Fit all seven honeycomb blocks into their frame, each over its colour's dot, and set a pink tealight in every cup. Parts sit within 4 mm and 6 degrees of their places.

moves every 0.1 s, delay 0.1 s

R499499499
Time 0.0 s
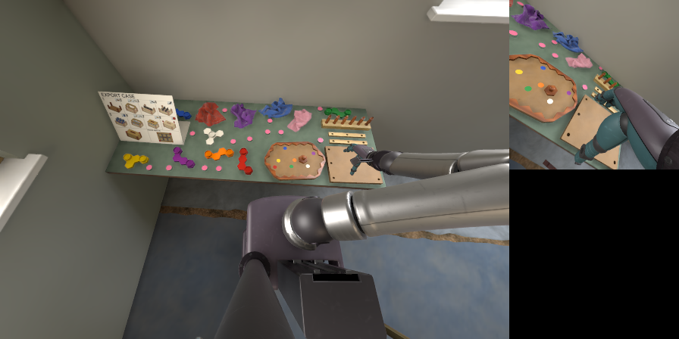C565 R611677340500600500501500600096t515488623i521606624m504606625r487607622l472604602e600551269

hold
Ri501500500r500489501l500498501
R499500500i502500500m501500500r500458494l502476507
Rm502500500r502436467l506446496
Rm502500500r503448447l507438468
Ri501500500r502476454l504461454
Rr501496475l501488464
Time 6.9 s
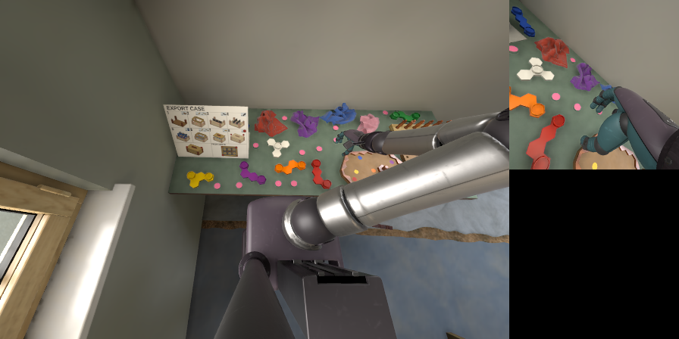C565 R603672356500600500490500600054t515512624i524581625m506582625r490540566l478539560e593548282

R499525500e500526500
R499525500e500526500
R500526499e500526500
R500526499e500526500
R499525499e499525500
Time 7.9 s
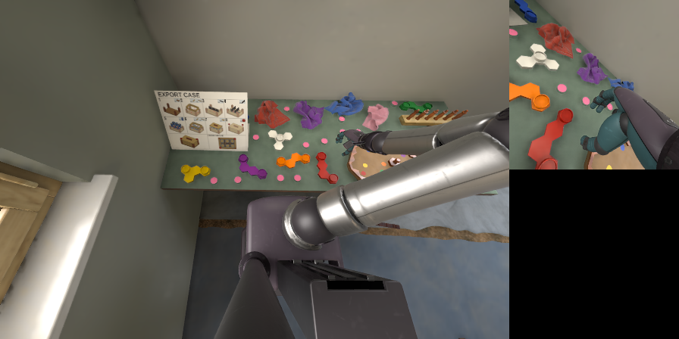C565 R603672356500600500490500600054t515512624i524581625m506582625r490540566l478539560e593548282

R500524499e499525500
R500524499e499525500
R499521500e496523500
R499517500e493519501
R499510500e494512501
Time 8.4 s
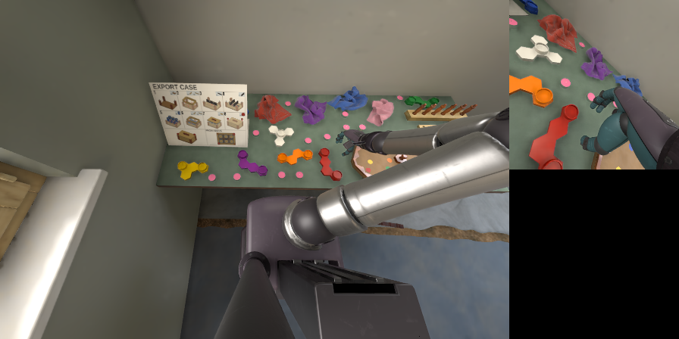C565 R603671356500600500490500600054t515512624i524581625m506582625r490540566l478539560e592547282

hold
hold
hold
R494502507500499500500
R488506517500498500500
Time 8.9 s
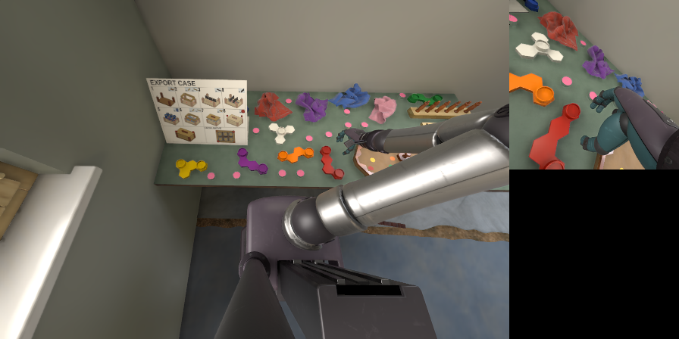C565 R603670356500600500490500600054t515512624i524581625m506582625r490540566l478539560e591545283

R482520526500496500500
R482533528500495500500
R486539521
R492535511
R497522503
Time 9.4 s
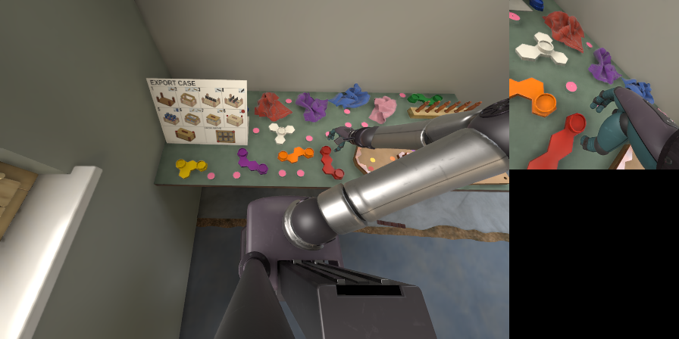C565 R596680365500600499485501599054t515512624i524581625m506582625r490540566l478539560e602557289

hold
R500502499
hold
hold
R500506499501500500500
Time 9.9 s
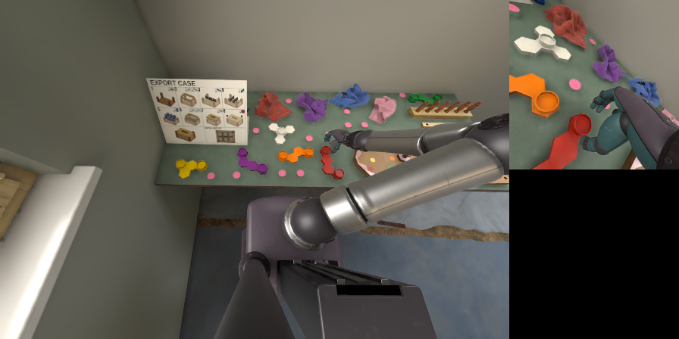C565 R596685366500600500485500599054t515512624i524581625m506582625r490540566l478539560e605561288

R499514500
R500521500
R499523500
R499518499
R500512499
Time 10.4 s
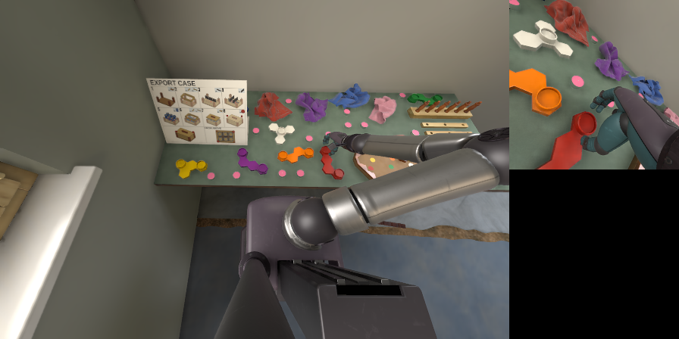C565 R596692366500600500485500599054t515512624i524581625m506582625r490540566l478539560e613571286

hold
hold
hold
Rt500506500i500495500m500495500
hold
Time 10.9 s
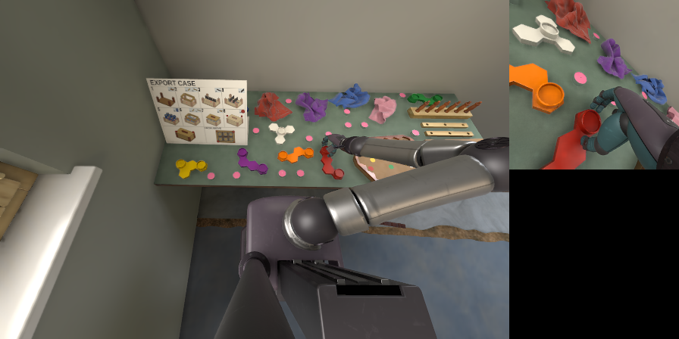C565 R596694366500600500485500599053t515513624i524580625m506581625r490540566l478539560e614573285

Ri500495500
Rt500504500i500495500m500495500
Rt500504500i500495500m500495500
Rt500499500i500501500
Rt500501500i500499500m501500500
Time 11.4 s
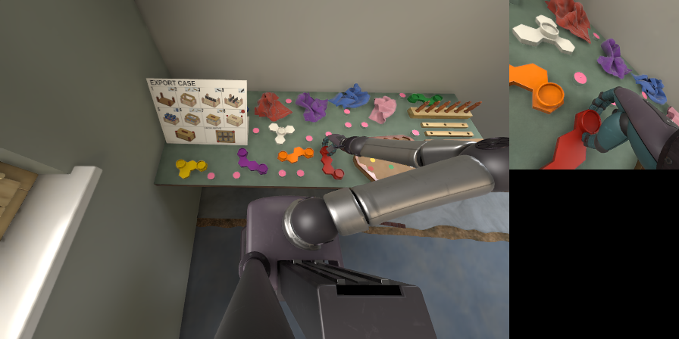C565 R596694366500600500485500599043t515517624i524575625m506574625r490540566l478539560e614573285

Rt500507499i500497499m500498499r500500499
Rt501513498i499493499m500496499r500500497l501500497
Rt501516497i499492499m500494498
Rm500494498r500500497
Rt501515497i499492499m500493498r500500497l501500497
hold
Rr500500497
